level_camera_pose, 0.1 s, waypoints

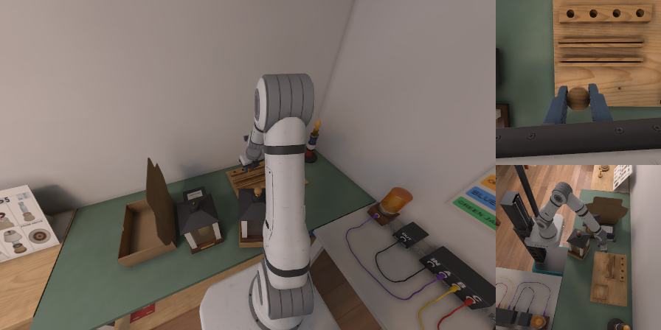R 6 593 629, -14 95 27, 89 0 46, 27. Base. Camera 799, 0 67 74, 100 0 0
R501648407486595527589500546027 B500500500

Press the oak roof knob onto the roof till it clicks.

R497642403485595527587500549000 B501500500
